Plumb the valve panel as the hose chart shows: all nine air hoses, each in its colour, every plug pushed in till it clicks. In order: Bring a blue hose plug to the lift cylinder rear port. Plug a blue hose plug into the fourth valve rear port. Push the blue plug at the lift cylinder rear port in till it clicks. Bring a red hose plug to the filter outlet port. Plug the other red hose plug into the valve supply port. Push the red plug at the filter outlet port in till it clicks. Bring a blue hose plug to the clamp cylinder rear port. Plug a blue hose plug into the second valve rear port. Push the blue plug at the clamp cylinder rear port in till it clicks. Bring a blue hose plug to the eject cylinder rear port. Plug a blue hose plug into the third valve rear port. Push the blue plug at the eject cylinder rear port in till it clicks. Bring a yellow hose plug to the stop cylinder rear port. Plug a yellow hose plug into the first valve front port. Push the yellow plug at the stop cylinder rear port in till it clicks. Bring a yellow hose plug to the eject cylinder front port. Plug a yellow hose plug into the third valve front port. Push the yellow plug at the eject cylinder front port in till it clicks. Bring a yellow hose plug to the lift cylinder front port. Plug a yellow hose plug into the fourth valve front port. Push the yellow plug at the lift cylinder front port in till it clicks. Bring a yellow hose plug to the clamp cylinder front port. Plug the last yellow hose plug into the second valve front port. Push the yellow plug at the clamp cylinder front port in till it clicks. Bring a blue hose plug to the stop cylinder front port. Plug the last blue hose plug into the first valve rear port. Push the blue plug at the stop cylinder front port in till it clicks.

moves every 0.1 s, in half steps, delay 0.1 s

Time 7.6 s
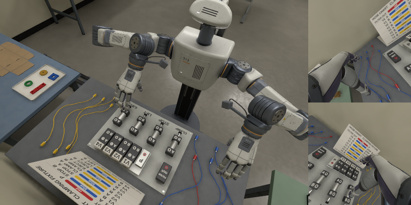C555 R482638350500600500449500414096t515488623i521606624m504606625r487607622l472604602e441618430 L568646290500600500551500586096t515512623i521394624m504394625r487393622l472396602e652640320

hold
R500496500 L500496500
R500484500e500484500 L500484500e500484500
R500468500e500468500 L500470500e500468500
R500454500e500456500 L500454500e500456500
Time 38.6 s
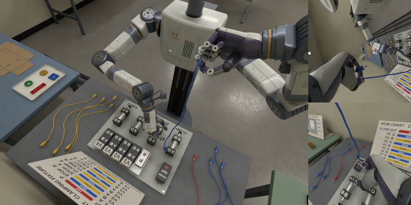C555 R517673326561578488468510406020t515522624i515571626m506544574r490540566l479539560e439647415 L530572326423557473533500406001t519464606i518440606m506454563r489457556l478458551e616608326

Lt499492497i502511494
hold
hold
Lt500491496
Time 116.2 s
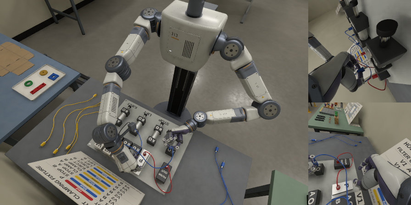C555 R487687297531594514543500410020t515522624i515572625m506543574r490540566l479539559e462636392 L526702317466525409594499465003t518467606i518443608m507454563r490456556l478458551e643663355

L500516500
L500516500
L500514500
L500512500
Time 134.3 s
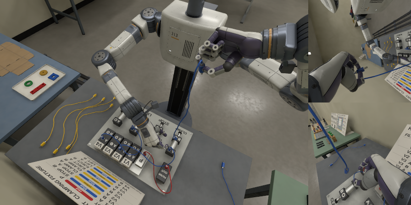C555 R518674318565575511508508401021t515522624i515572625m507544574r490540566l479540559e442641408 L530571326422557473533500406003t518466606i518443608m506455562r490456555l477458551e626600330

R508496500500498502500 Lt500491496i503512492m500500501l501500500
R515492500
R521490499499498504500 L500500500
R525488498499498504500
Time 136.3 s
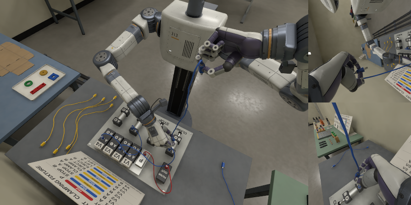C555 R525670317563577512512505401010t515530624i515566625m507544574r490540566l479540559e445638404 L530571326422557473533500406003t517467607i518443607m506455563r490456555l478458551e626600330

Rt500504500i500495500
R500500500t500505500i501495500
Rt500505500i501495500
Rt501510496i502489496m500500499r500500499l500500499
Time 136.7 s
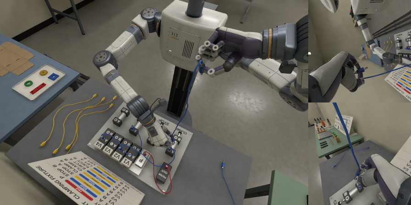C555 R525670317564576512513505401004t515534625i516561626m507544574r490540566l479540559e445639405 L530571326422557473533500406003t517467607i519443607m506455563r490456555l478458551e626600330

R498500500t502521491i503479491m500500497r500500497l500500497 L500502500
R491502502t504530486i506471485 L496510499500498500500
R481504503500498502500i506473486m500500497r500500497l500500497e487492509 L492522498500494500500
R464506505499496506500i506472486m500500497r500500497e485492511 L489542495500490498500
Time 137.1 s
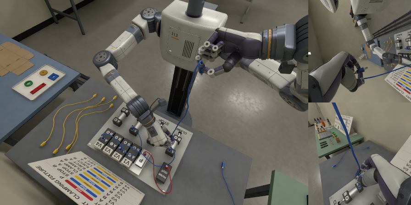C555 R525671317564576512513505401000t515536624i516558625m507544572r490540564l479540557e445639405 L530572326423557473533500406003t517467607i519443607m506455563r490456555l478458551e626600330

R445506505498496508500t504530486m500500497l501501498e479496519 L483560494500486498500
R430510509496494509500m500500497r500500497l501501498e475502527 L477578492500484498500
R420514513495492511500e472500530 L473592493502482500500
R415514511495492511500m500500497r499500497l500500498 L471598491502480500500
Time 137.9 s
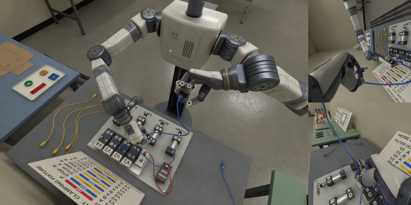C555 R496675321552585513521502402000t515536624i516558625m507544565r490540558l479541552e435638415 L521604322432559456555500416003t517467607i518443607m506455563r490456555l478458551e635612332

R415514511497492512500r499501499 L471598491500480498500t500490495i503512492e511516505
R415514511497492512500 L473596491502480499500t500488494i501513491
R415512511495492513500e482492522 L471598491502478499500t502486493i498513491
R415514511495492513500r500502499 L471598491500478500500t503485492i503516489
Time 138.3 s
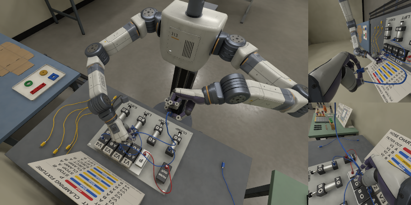C555 R479678323544589513526501403001t515536624i516558625m507545563r490542556l478542551e431639420 L516624319440560447566500425003t516467607i519443607m506455563r490456555l478458551e636617333

R415514511495492511500 L471600491500480500500
R423520511498494510500 L471598491500480500500
R434526510498496510500 L471594491500480498500
R447532507498496508500 L473584491500482498500
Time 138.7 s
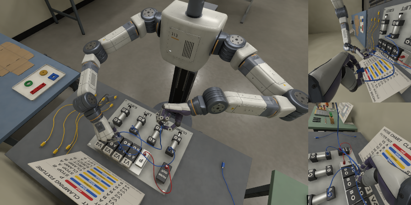C555 R461682326536593512531500405001t515536624i516558625m507545563r490543556l478542551e429638424 L510644317449560439577500436003t517467607i519443607m506455563r490456555l478458551e633623331

R455538505 L479572493500484498500
R470546505500498502500 L485550494500488500500
R478550505 L490534498500492500500t501489494i502512492
R483546502 L497516497t501494497i502508495m500500499
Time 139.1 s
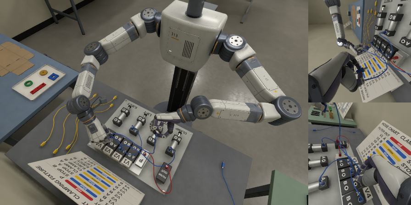C555 R452689327533594512533500406001t515536624i516558625m507545563r490543556l478542551e429641425 L506659316456561434583500444003t517467607i519443607m506455563r490456555l478458551e628631330

R485538500e507510498 Li500508495
R489526501
R494518500
R498510501
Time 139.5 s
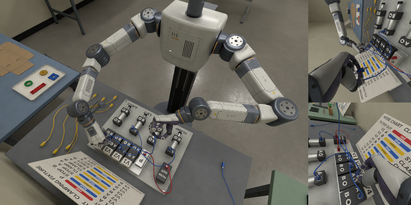C555 R449697327532594512533500406001t515536624i516558625m507545563r490543556l478542551e431644424 L505661315457561434584500446003t518467607i518443607m506455562r490456555l478458551e627632330

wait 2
R500500500
hold
R500504500498500500500
R500512502
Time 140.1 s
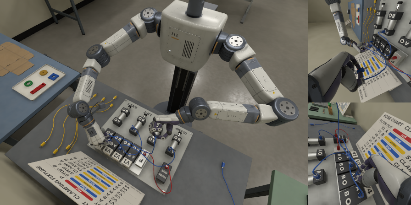C555 R448699328532594512533500406001t515536624i516558625m507545563r490543556l478542551e431645424 L505661315457561434584500446003t518467607i518443607m506455562r490456555l478458551e627632330

R499518504496500499500
R497518503496500499500
R500516502496500499500
R500516500
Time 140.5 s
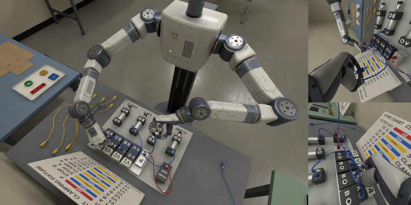C555 R448701328533594510533498406001t515536624i516558625m507545563r490543556l478542551e431647426 L505661315457561434584500446003t518467607i518443607m506455562r490456555l478458551e627632330

R502516500
R500514500
R500512500
R500512500
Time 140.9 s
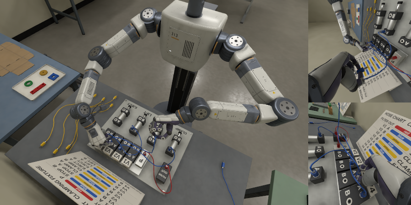C555 R448705328533594509533497406001t515536624i516558625m507545563r490543556l478542551e432648426 L505661315457561434584500446003t518467607i518443607m506455562r490456555l478458551e627632330

R500512502
R498512501
R498516501
R499520504
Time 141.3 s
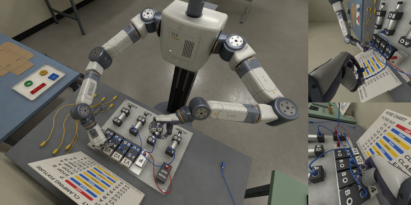C555 R448706328533594508533497406001t515536624i516558625m507545563r490543556l478542551e433649425 L505661315457561434584500446003t518467607i518443607m506455562r490456555l478458551e627632330

R499520504
hold
hold
hold
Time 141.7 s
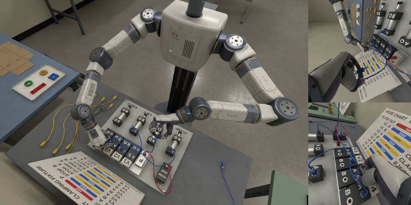C555 R448707328533594508533496406001t516536624i516558625m507545563r490543556l478542551e433650425 L506661315457561434584500446003t518467607i518443607m506455562r490456555l478458551e627632330

R497518503
R497524503
R497528505
R497532505
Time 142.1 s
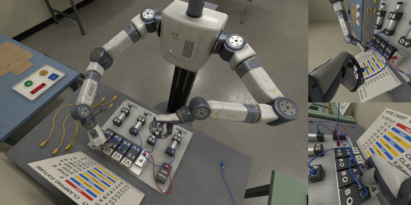C555 R448708328533594508533496406001t516536624i516558625m507545563r490543556l478542551e433650425 L506661315457561434584500446003t518467607i518443607m506455562r490456555l478458551e627632330

R497536505
R499540506
hold
hold
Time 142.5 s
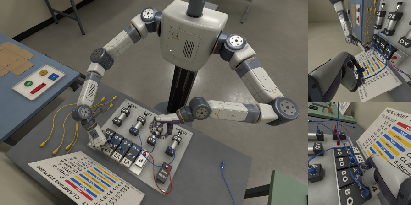C555 R448709328534594507533495406000t517537624i516559625m507545563r490543556l478542551e434651425 L506661316457561434584500446003t518467607i518443607m506455562r490456555l478458551e627632330

R499522504
R500512502
R500512502
hold
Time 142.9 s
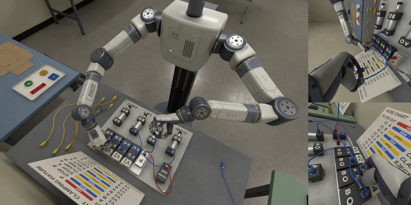C555 R448709328533594508533496406000t516537623i516559625m507545563r490543556l478542551e434651425 L506661315457561434584500446003t518467607i518443607m506455562r490456555l478458551e627632330

hold
R500508502i506471486 Lt500492496m500500501
R500504502t501519492i504480491m499499502r500499502l500500501 Lt500490495i502511493
Rt500500499i501498498m499500504r500499504l500499503
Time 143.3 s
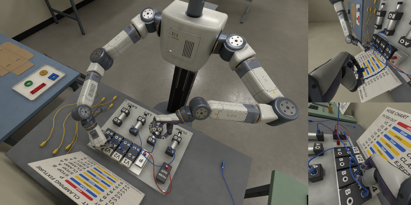C555 R448709328533594508533496406000t516537624i516559625m507545563r490543556l478542551e434651425 L506661315457561434584500446003t518467607i518443607m506455562r490456555l478458551e627632330

R500504502t499487501i499510500m500499506r500496507l501497506 L498502501
R498500501t498485501i497512500m500499508r500498507l501498506 L490504506498500501500
R492494500t498485501i498512501r500499505 L481510512
R485484494t499490500i499505500m500499504r500501503l500500502 L464518520495498503500
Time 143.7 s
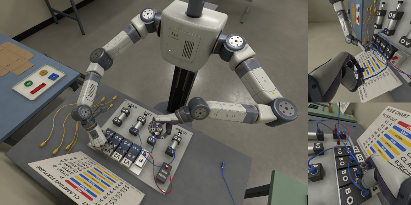C555 R448709328533594509533497406017t515525624i515570625m506544572r490540564l479539558e433651425 L504661316457561433584500446003t517467607i519443607m506455563r490456555l478458551e626633330

R479474493t500493500i500501500m500500502r500500502l500500502 L451526529493498504500
R477458492t500496500i500499500e492472492 L437534538490498506500t501488494i503512492
R472446495t500499500 L427538543488498507500t500490494i502511493
R466440504t500501500i500499500 L420540548488498507500t501488494i503512492
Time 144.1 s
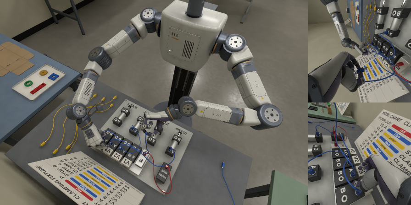C555 R444703327533594509533497406026t515517624i515572625m506543574r490540566l479539560e433648424 L493667322456556430585500447003t517467607i518443607m506455563r490456555l478458551e617641329

R457442514500496500500t500502500 L419542550488498507500t501486492i503514490
R442452524502494500500t500504500 L421540552488498507500t502484491i504516489
R430466534502492500500 L424538557485498509500t502481489i504518487
R419476541502492500500t500503500 L426534562485498509500t502479487i504520485e420560538
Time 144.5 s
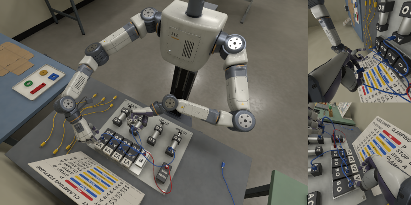C555 R433692330532594510536498407023t515520624i515572625m506543574r490540566l479539560e430642425 L477675332455547425586500448003t518467607i519443607m506455563r490456555l478458551e600655333

R416484547504490501500 L428532564488498507500t502477485i505521483e424554540
R421486544504492501500 L429530567488498507500t502479487i504520485
R433488537502492500500 L431530569488500507500t501483490i503517488
R452492525502494500500 L436530564488500507500t502481488i504519486
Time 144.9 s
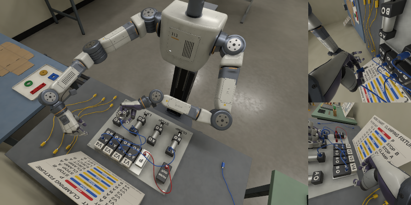C555 R417688339532594513541499409021t515522624i515572625m506543574r490540566l479539560e429638424 L462681345454538420586500450003t518466607i519443607m506455563r490456555l478458551e583667342

R469496517502496500500 L443532560490500508500
R486498507 L456538551490498506500
L466540543493498504500
L479544536495500503500t501485492i503515490m500500499r500500499l500500499
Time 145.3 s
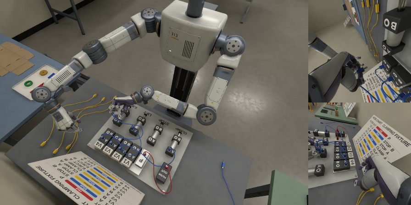C555 R411687342531594515543500410021t515522624i515572625m506543574r490540566l479539560e430635421 L451687356453530417587500451003t518466607i519443607m506455563r490456555l478458551e572676353

L488546530495500503500t500490495i502511493
L496542524
L497536520497500503500l501500501e499514520
L497526514e499508512
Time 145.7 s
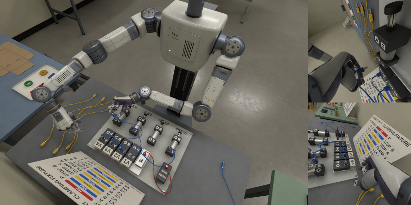C555 R411687342531594515543500410021t515522624i515572625m506543574r490540566l479539560e430635421 L449696362453527416587500451003t517466607i518443608m506455562r490457555l478458550e569682361

L498518508e499506510
L499508504
hold
hold
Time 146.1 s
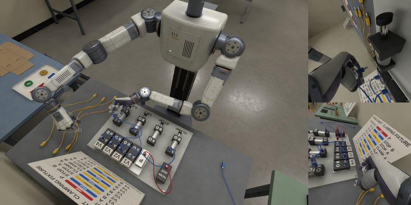C555 R411687342531594515543500410021t515522624i515572625m506543574r490540566l479539560e430635421 L448699363452526416587500451003t517467607i519443608m506455562r490456555l478458551e569683364

hold
L500506500m500500501r500500501
L500514500499500498500
L501518502
L501520502
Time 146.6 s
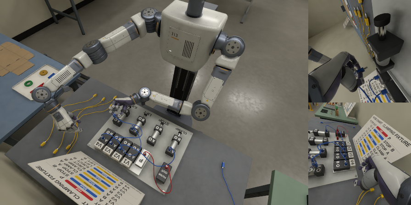C555 R411687342531594515543500410021t515522624i515572625m506543574r490540566l479539560e430635421 L448700363453526416587500451003t517467607i519443608m506455562r490457556l478458551e569683364

L500518502
L500518500498500500500
L500516500
L500516500
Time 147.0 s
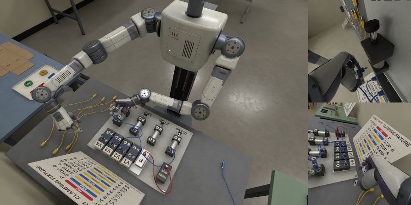C555 R411687342531594515543500410021t515522624i515572625m506543574r490540566l479539560e430635421 L448704364453526416587499451003t517467607i519443608m506455563r490457556l478458551e570684365

L500512500
L500512500
L500512500
L500512500
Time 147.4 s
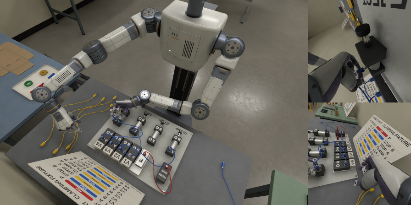C555 R411687342531594515543500410021t515522624i515572625m506543574r490540566l479539560e430635421 L449707364453525416587498451003t517467607i519443608m506455563r490457556l478458551e570685367

L502514500t502489494i503512492
L502516499t502486492i503515490
L502520499t503484491i504517489
L500520498t503482489i505518487
